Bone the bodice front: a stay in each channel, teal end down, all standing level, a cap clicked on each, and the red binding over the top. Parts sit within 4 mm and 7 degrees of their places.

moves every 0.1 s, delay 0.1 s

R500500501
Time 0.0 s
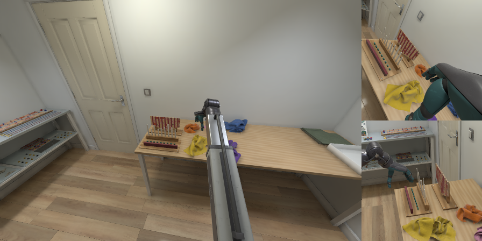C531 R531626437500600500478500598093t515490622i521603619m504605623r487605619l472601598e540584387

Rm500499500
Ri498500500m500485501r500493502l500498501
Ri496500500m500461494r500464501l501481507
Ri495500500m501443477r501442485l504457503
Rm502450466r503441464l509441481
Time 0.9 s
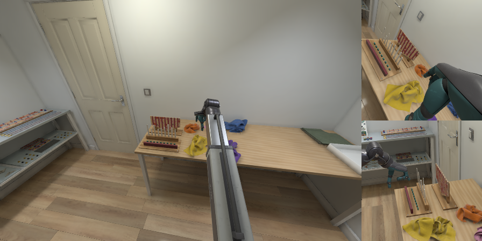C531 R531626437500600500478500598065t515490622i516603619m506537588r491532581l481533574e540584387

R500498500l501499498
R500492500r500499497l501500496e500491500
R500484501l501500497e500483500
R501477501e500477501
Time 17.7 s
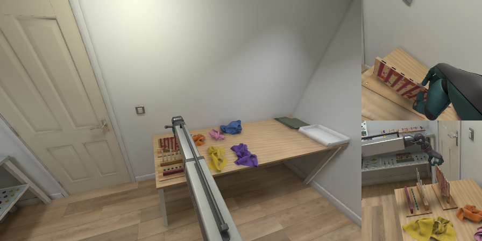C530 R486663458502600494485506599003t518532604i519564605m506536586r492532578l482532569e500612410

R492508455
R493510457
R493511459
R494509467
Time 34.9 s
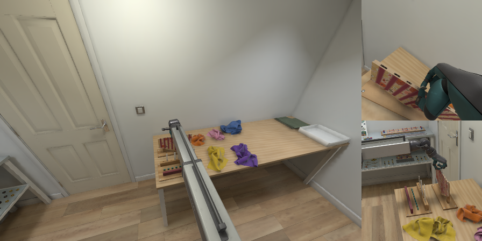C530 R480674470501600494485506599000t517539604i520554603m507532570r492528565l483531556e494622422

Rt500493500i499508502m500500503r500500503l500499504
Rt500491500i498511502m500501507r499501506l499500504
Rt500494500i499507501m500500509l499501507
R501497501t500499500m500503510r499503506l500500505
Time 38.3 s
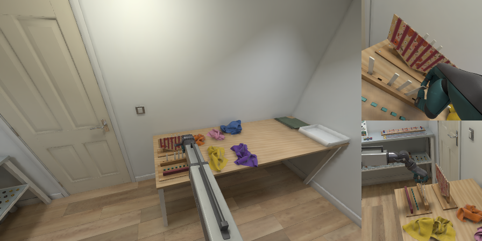C530 R506685438502600494485506599000t517538604i520555603m506536586r492531579l482532570e517631389

Rt500503500
Rt501502498i501497498r500500499
Rt502509493i502490493m501499497r500499496l501499497
Rt503516487i504484487m501498496l502499496
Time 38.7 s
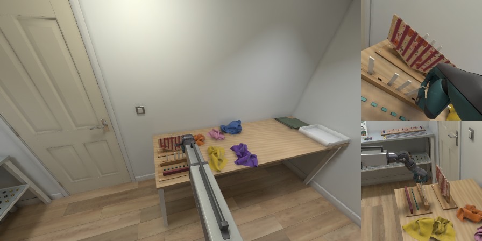C530 R506685438502600494485506599000t518540604i520554602m506536586r492531578l482532570e517631389

Rt502517487i503485487m500498496r500499496
R501498501t503519487i504484487m500498496r500499496l502500496
R501487501m500498496r500499496l501499496
R500474501i504484487m500499496r500499496l501499496
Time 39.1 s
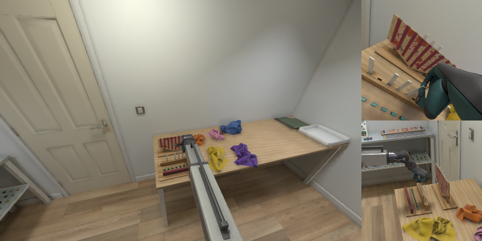C530 R506685438502600494486506599000t518541603i520552602m506534581r492530574l483531566e517631390

R500460501m500499496r500499496l501499496
R499451502m500499496r500499496l501500496
R495448508m500499496r500499496
R490450516m500499496r500499496l500500498
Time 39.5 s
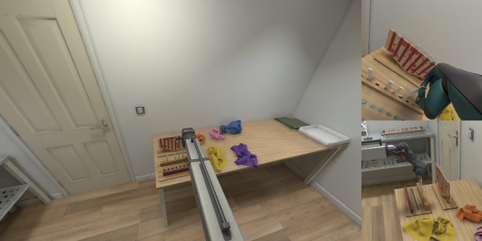C530 R506668439502600494486506599000t518541603i520552602m507532576r492529569l484530560e517617390

R485453523
R481457527m500500497r500500497l500501499
R479459529
R478461529
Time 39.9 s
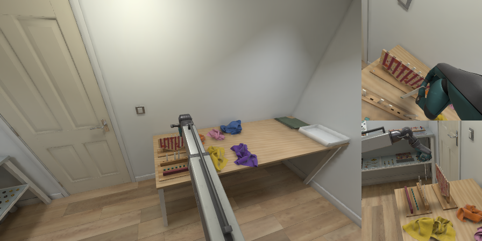C530 R498645449502600494486506599000t518541603i520552602m507532572r492528566l483531557e509595403

R472467529m500501498r500501498
R464476530
R459488528
R458497524
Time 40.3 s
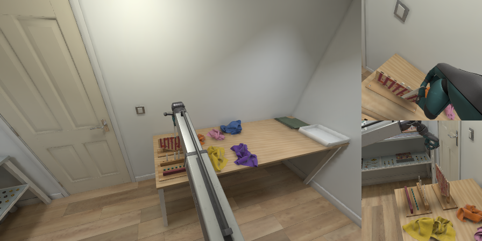C530 R484632462502600494486507599000t518541603i520552602m507532570r492529565l483531557e495585416

R469506517
R483512510
R494509504
hold
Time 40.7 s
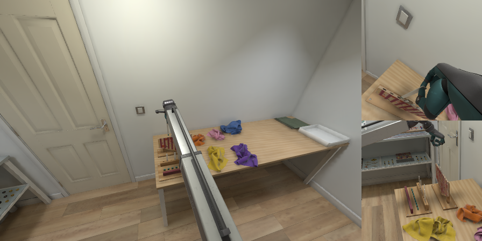C530 R472634468503600494486506599000t518541603i520552602m507533570r492529565l483531557e487587421

R501500500
R501500500
hold
hold
hold
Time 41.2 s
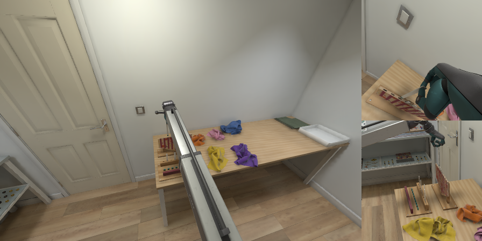C530 R472635468502600494486506599000t518541603i520552602m507533570r492529565l483531557e487588421

R501501500
R501503500
R500505500
R500505500
R500505500
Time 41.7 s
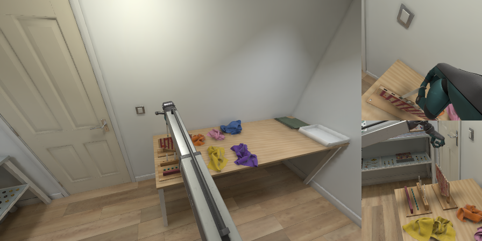C530 R472637468502600494486506599000t518541603i520552602m507533570r492529565l483531557e487590421

R501505500
R501506500
R501506500
R501506500
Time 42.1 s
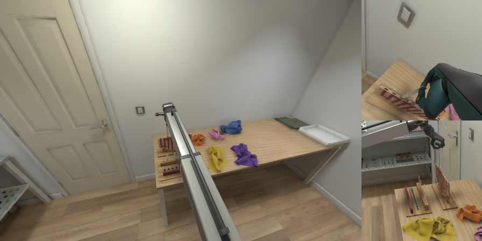C530 R472640468502600494486506599000t518541603i520552602m507533570r492529565l483531557e487592420

R501504501
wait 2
R501500500
hold
R501505500
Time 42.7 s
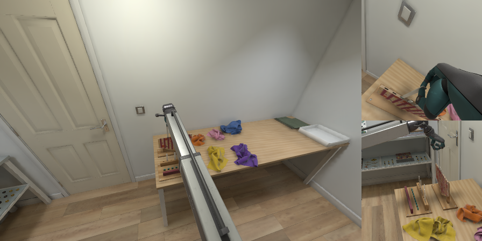C530 R472641468502600494486506599000t518541603i520552602m507533570r492529565l483531557e487593420

R501514500
R501526501500500501500
R501536501
R501542501499500501500
